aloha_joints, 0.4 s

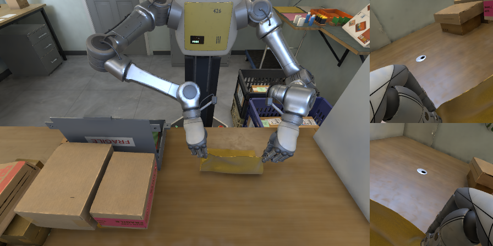R joints 75 42 -94 108 30 -58 111, 670 -17 113, 3 25 -97, 100 -1 3, 0, tips 17 44 136, 18 55 136, 7 48 68, -11 46 60. L joints 32 39 -28 107 40 -72 41, 685 200 118, -2 -26 -96, -99 16 -3, 0, tips 17 -43 136, 18 -57 136, 7 -49 67, -11 -47 60. Torso joints 697. Base. Camera 1099 -71 682, -72 -3 -69, -3 100 -1
[0.561, 0.672, -0.492, 1.869, 0.707, -1.251, 0.711, 0.00, 0.017, -0.043, 0.136, 0.018, -0.057, 0.136, 0.007, -0.049, 0.067, -0.011, -0.047, 0.060, 1.304, 0.738, -1.640, 1.882, 0.519, -1.013, 1.930, 0.00, 0.017, 0.044, 0.136, 0.018, 0.055, 0.136, 0.007, 0.048, 0.068, -0.011, 0.046, 0.060, 0.697, 0.000, 0.000, 0.000]

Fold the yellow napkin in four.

[0.443, 0.678, -0.479, 1.987, 0.594, -1.201, 0.748, 0.00, 0.019, -0.063, 0.129, 0.021, -0.039, 0.129, 0.007, -0.049, 0.067, -0.011, -0.047, 0.060, 1.246, 0.739, -1.656, 1.971, 0.346, -1.116, 2.030, 0.00, 0.020, 0.070, 0.126, 0.022, 0.033, 0.126, 0.007, 0.048, 0.068, -0.011, 0.046, 0.060, 0.697, 0.000, 0.000, 0.000]
